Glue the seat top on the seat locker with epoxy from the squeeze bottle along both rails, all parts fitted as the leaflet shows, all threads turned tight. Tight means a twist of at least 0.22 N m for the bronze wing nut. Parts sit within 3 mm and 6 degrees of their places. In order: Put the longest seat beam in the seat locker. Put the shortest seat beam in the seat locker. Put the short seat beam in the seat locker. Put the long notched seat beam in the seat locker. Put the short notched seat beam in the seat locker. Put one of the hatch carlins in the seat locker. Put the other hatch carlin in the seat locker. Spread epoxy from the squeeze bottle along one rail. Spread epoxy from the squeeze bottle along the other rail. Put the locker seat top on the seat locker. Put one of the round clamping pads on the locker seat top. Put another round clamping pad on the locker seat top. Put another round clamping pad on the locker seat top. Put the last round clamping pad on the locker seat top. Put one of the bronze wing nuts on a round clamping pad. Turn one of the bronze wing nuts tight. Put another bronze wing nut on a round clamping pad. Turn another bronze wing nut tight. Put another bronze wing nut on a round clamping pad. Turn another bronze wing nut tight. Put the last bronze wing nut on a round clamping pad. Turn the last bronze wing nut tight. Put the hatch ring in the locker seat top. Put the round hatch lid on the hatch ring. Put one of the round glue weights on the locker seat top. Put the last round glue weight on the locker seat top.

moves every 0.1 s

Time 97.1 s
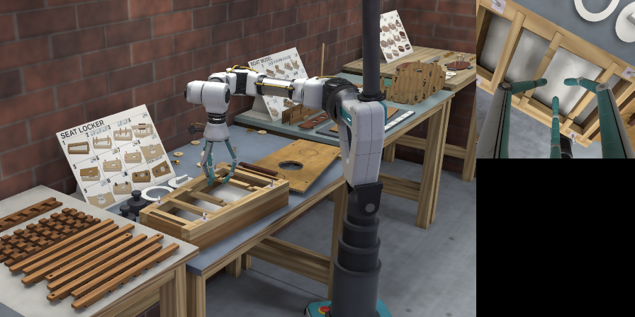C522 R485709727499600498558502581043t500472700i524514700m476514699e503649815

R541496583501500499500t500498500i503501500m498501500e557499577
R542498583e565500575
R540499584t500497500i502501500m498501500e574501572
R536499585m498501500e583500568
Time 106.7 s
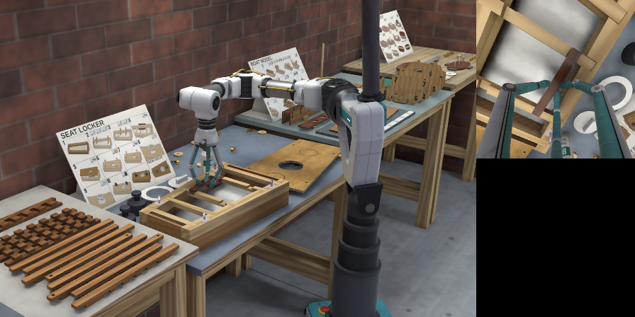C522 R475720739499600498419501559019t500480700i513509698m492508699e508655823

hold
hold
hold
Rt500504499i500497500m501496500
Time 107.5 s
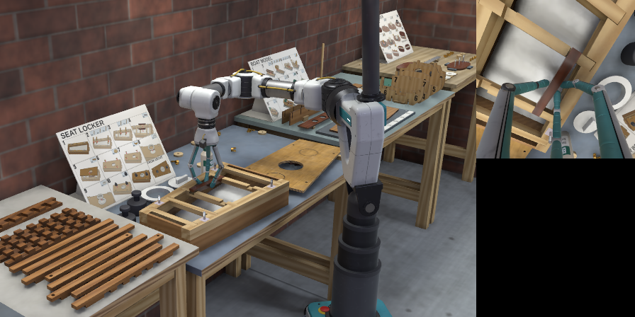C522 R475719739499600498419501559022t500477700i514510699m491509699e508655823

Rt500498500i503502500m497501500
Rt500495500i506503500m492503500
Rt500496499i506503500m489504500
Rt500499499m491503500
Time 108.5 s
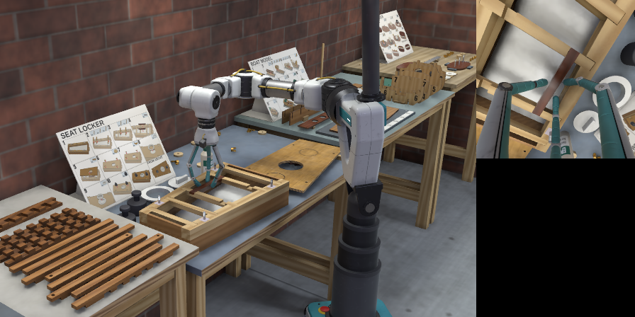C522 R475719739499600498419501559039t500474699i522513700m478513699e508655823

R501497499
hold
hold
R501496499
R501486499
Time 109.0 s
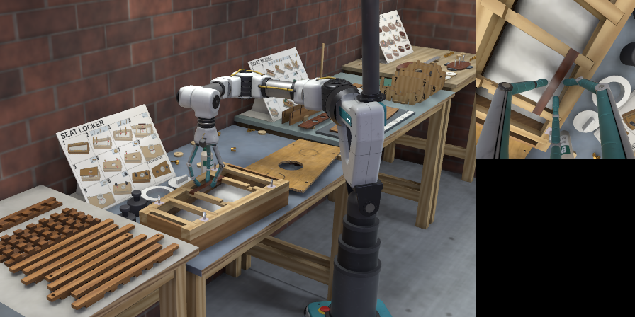C522 R475719739499600498419501559039t500474699i522513700m478513699e508654823

R501473499501500500500
R501458499
R501449499503500499500
R502458499
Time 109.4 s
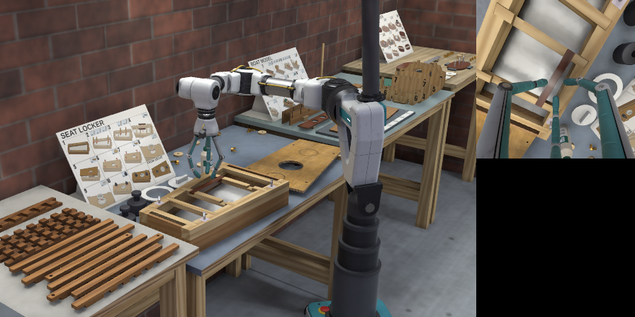C522 R475709739499600498419500559039t500474699i522513700m478513699e507650822

R502473499
hold
hold
R501498499
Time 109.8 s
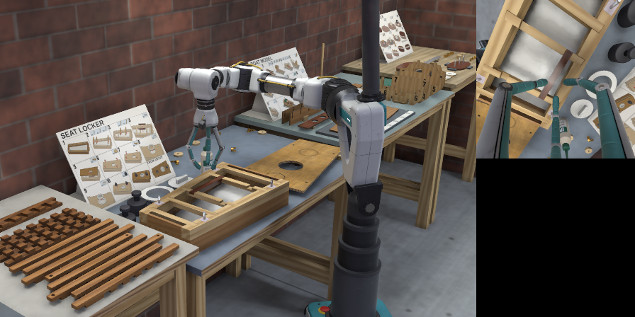C522 R475703739500600500419500559039t500474699i522513700m478513699e506647820

hold
hold
B499501494
B498503484
B497506471
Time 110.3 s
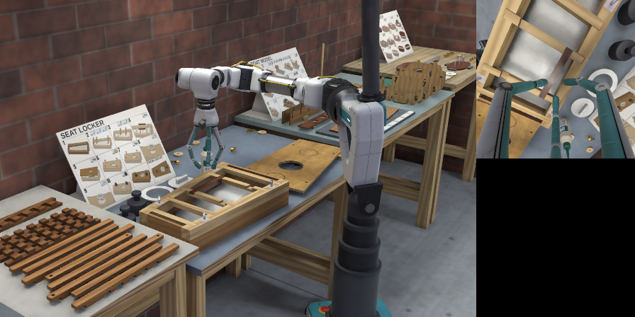C522 R476703741500600500420500560039t500474699i522513700m478513699e509647821

B496508460
B495510449
B494512439
B493514431
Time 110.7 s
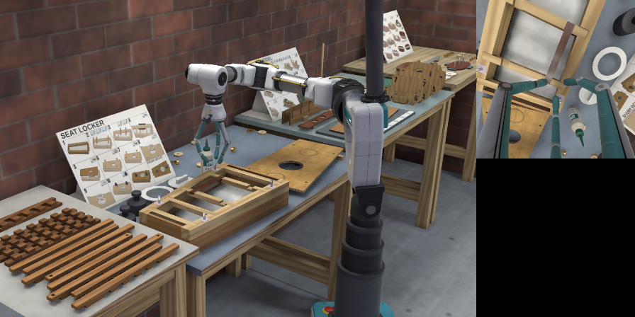C522 R482703756500600500429500571039t500474699i522513700m478513699e526647830

B492515425
B492516420
B492517418
B492517417
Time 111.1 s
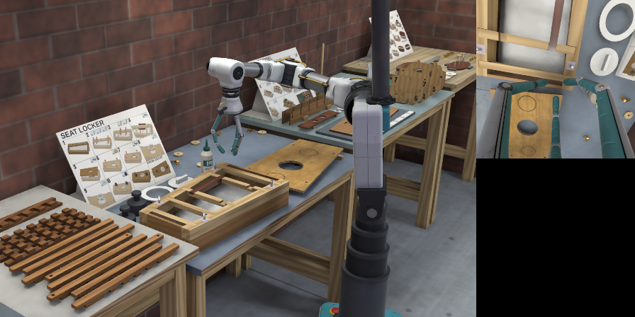C522 R497702776500600500447500584039t500474699i522513700m478513699e556647839

B491516418
B492515422
B493514427
B494513434
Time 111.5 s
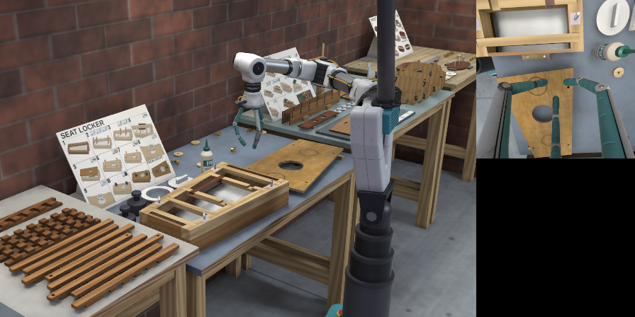C522 R516702793500600500467500594039t500474699i522513700m478513699e588647842

B494512442
B495510452
B496507463
B497504475
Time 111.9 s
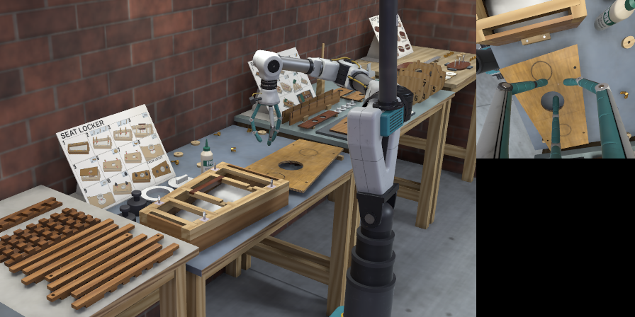C522 R530702801500600500480500598039t500474699i522513700m478513699e608647839

B498502487
hold
hold
hold
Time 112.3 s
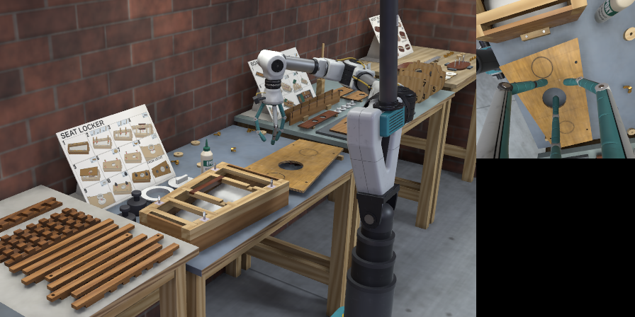C522 R533703803500600500483500599039t500474699i522513700m478513699e612648839

hold
R514504500501501502500t500499500i501501500m498500500
R529510503502502503500t500497500i503502500m497501500
R551518507503503506500t500492500i508505500m492504500
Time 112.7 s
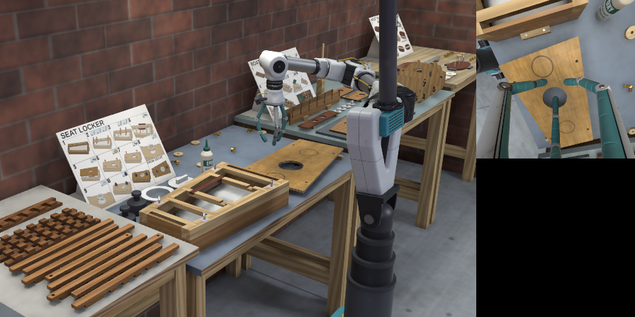C522 R535704803499600501483499599042t500472699i524514700m476514699e615648840

R567524509503503507500t500498500i502501500m498501500
R577529511503504508500t500495500i505503500m495503500
R580531511503504509500i502501500
R577532510503504509500t500491500i507504500m493504500
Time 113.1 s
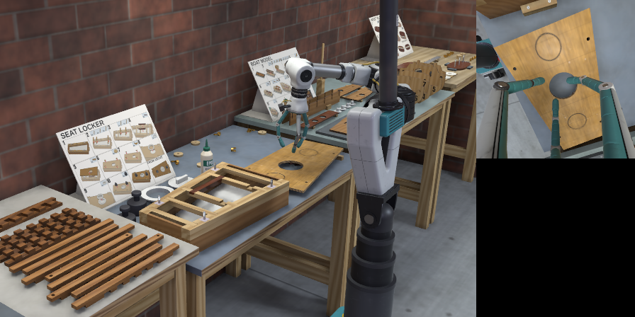C522 R556712808490599504488494599056t500466699i530517700m470517699e642652841

R570532508503504508500t500488500i510506500m490506500
R558531506503504507500t500485500i514508500m487508500
R544529504503503505500t500484500i515509500m485509500
R528521502t500484500i515509500m485509500
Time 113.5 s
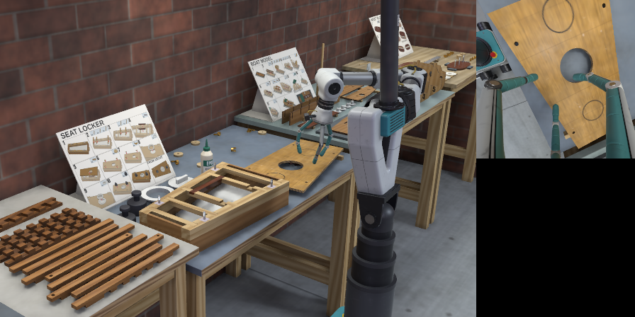C522 R575722811482598508492490599091t500448699i545526700m456526700e671652834

Rt500483500i515509500m485508500
Rt500483500i515508500m485508500
Rt500484500i515508500m485508500
Rt500489500i511506500m489506500
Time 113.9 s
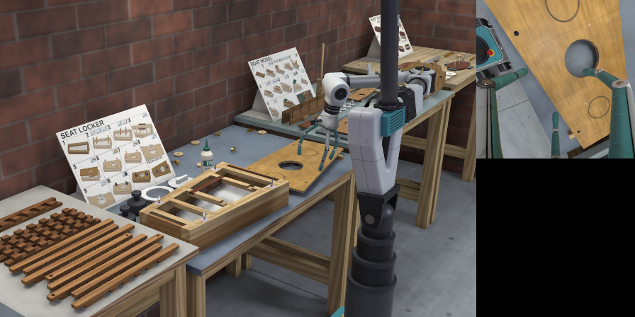C522 R578725811481598509493489599137t500425700i565537700m435537700e676652832

Rt500494500
hold
hold
R501503498
R501508498
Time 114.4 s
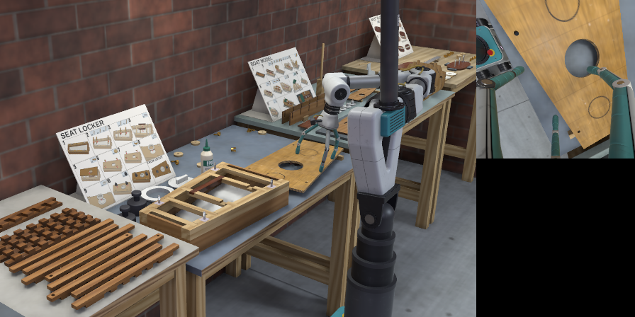C522 R578726811481598509493489599149t500419700i570540700m430540700e676652832

R502515498499501500500
R502519499
R499518501
R496513503
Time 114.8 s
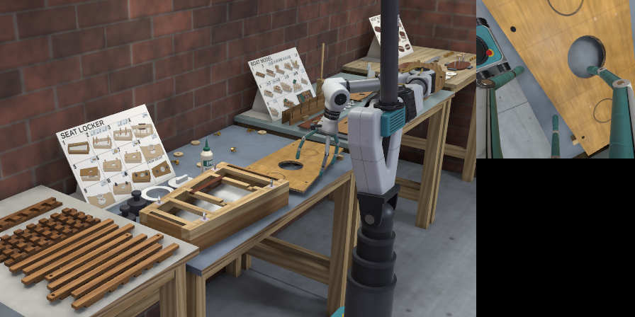C522 R579731811482598508494490599149t500419700i570540700m430540700e676653831

R492507506500499500500
R489503509500498501500
R486500512500496501500
R485499515501495501500i500500499m501501500
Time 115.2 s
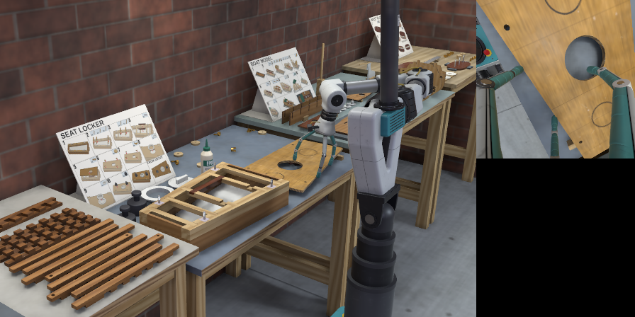C522 R576733814481598508492491599151t500418699i570540700m427538699e674654832

R484499517501494500500t500505501i497498500m506500501
R484499518501493500500t500510502i490495502m513496502
R484499517500493500500t500513502i486492503m517493503
R484499517500493501500t500506501i493496502m511497502
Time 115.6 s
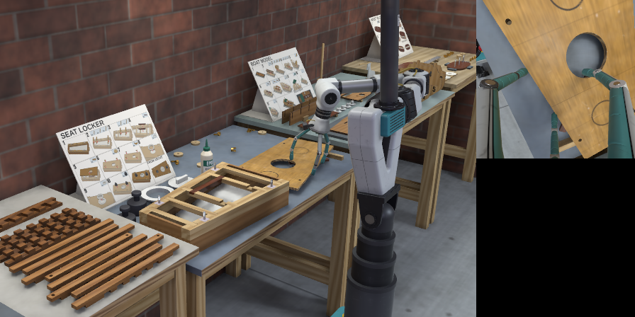C522 R571733820481598507485490598128t500429701i559534702m436533701e671654834

R485499516500493501500t500499500i500500499m505501501
R486499515501494501500t500495499i505503499m501504500
R487499513501494500500t500493498i510506497m495508498
R489499510t500493498i509505498m493510497
